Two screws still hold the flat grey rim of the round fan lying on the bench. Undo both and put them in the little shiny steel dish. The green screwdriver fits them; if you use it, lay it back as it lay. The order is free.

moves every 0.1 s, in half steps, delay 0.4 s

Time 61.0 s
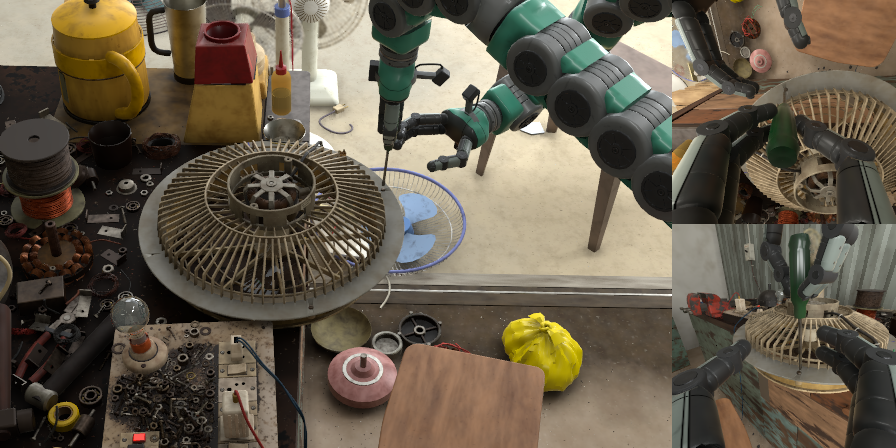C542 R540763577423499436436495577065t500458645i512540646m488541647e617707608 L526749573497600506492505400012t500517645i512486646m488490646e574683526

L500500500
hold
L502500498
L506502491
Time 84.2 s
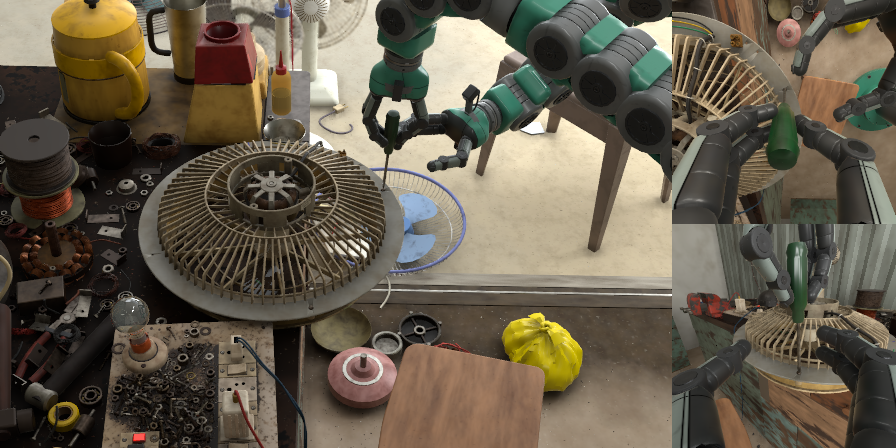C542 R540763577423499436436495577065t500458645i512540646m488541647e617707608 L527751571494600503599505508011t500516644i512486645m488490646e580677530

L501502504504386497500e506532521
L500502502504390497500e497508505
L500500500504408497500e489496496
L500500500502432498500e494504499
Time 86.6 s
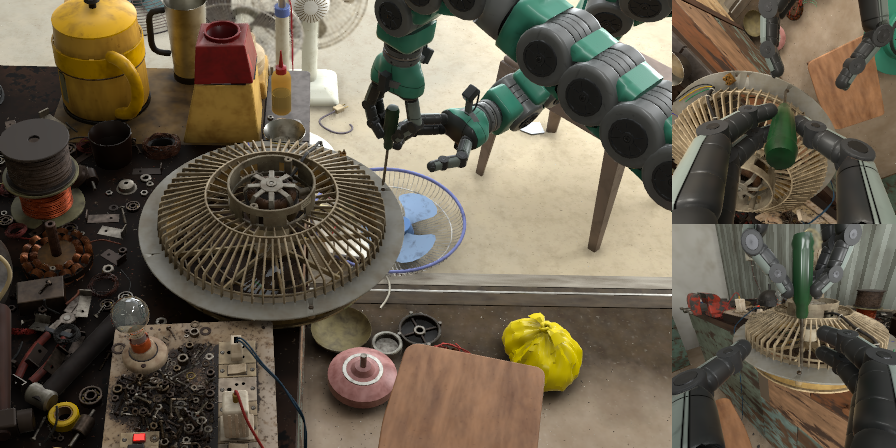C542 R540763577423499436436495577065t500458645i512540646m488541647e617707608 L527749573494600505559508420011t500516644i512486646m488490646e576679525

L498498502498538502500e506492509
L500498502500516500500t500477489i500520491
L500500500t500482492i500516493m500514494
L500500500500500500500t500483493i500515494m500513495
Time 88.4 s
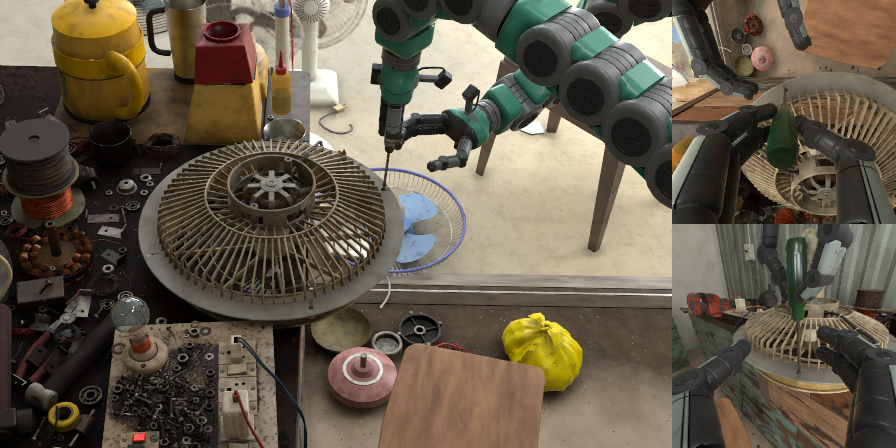C542 R540763577423499436436495577065t500458645i512540646m488541647e617707608 L527750572496600507494507400012t500517645i512486646m488490646e576677524

hold
L500502498
hold
hold
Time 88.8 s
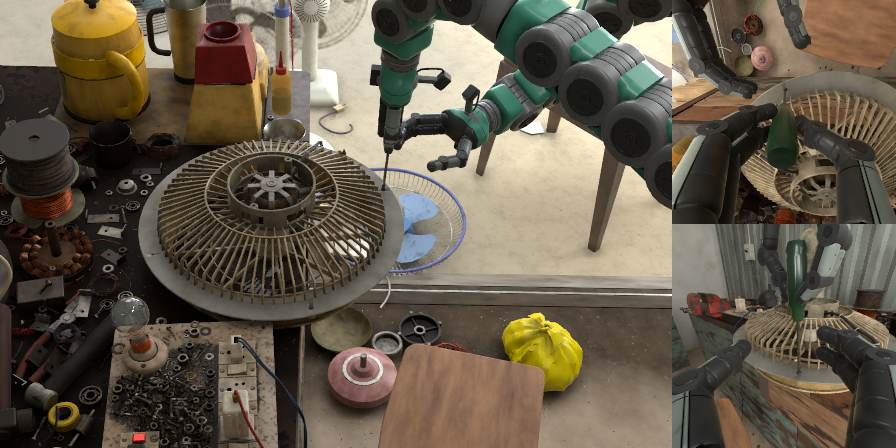C542 R540763577423499436436495577065t500458645i512540646m488541647e617707608 L527750572496600507494507400012t500517645i512486646m488490646e576677524

Lt500480490i500517492m500515493
L500502498t500477489i500519491m500517492
Lt500475487i500521490m500519491
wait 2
L500502498
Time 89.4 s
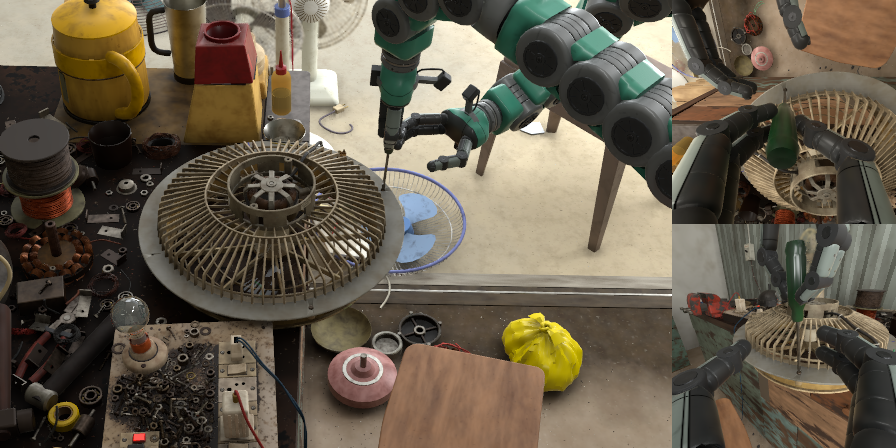C542 R540763577423499436436495577065t500458645i512540646m488541647e617707608 L527750572496600507494507400011t500517644i512486645m488490646e576677524

hold
hold
hold
hold
L500504502
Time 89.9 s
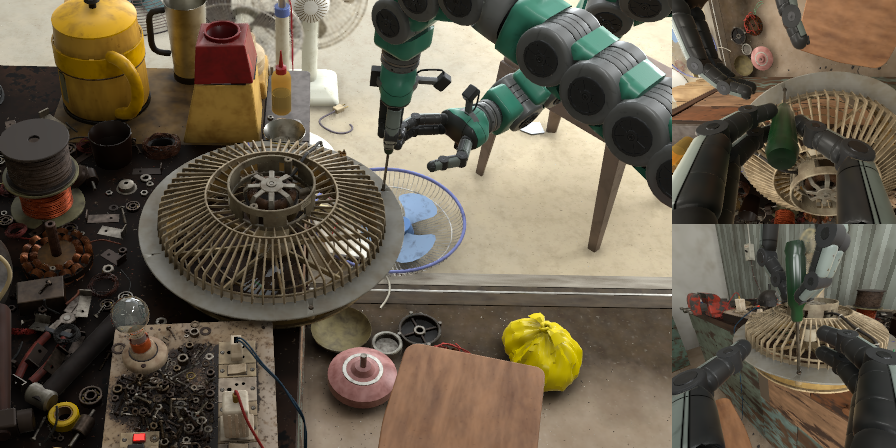C542 R540763577423499436436495577065t500458645i512540646m488541647e617707608 L527750571496600507494507400011t500516644i512486645m488490646e576677524

hold
L501504504
hold
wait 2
L502500500
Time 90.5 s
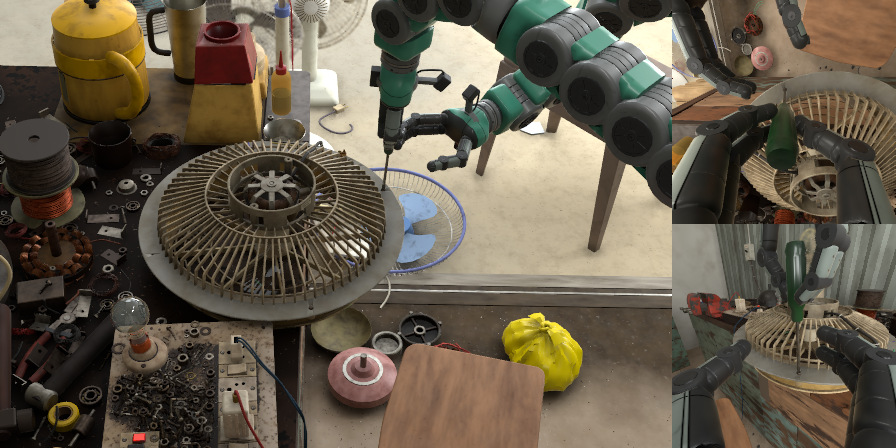C542 R540763577423499436436495577065t500458645i512540646m488541647e617707608 L527750571496600507494507400011t500516644i512486645m488490646e576677524

L502496500
L503494504
L501492506t500481491i500517493m500515493
L500498502t500483493i500515494m500513494
L498504498
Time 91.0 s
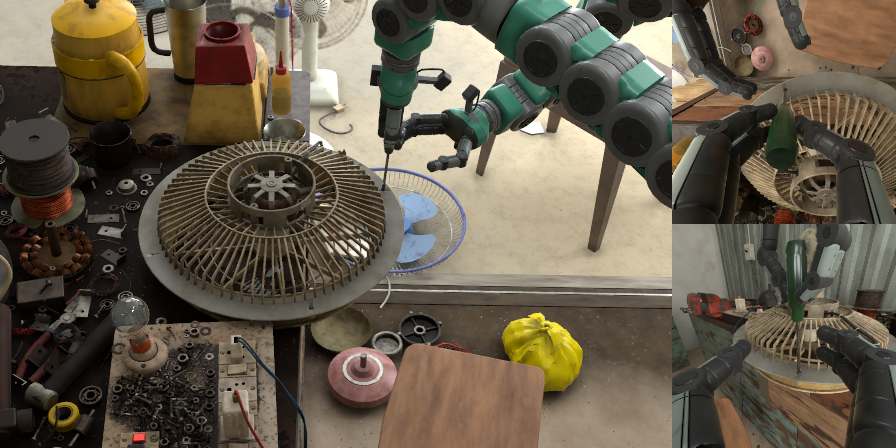C542 R540763577423499436436495577065t500458645i512540646m488541647e617707608 L527750572496600507494507400011t500516644i512486645m488490646e576677524

hold
hold
hold
L498500498
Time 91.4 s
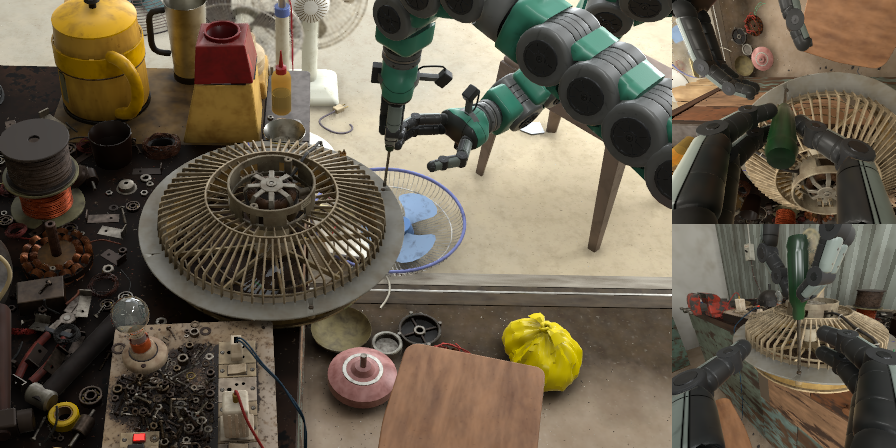C542 R540763577423499436436495577065t500458645i512540646m488541647e617707608 L527750572496600507494507400012t500517645i512486646m488490646e576677524

L498502498
L498504498
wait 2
L500502498
hold
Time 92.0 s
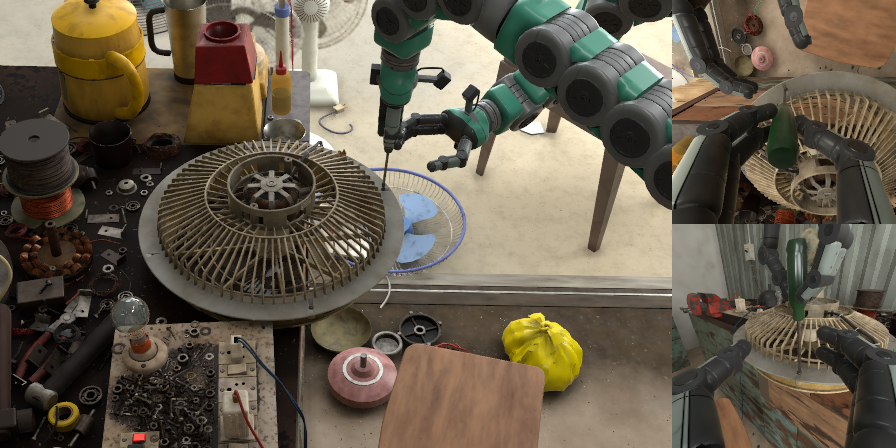C542 R540763577423499436436495577065t500458645i512540646m488541647e617707608 L527750572496600507494507400012t500517645i512486646m488490646e576678524

hold
Lt500480491i500517493m500515493
Lt500477489i500519492m500517492
L502502498t500475487i500521490m500519491
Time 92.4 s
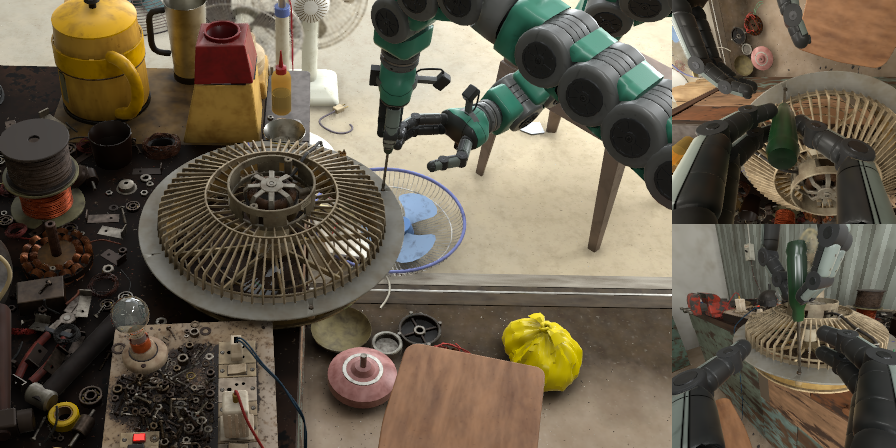C542 R540763577423499436436495577065t500458645i512540646m488541647e617707608 L527750572496600507494507400012t500517645i512486646m488490646e576678524

hold
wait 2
L500502498
hold
hold
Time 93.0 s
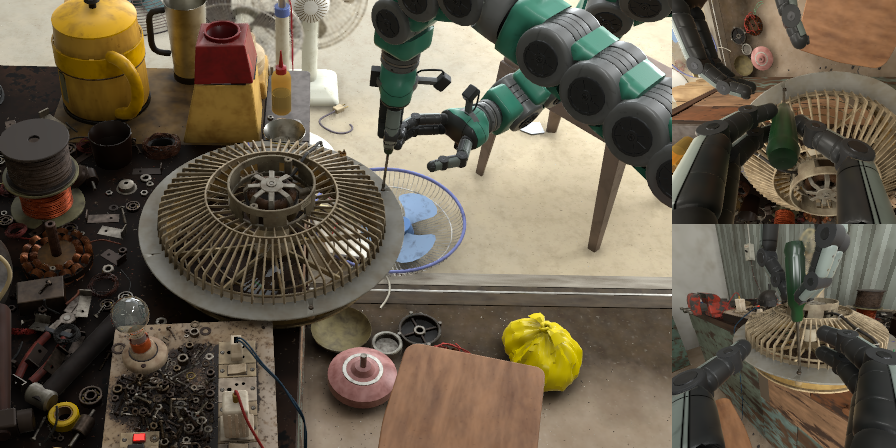C542 R540763577423499436436495577065t500458645i512540646m488541647e617707608 L527750571496600507494507400011t500516644i512486645m488490646e576677524

hold
hold
L500502502
L501504504
L501504504
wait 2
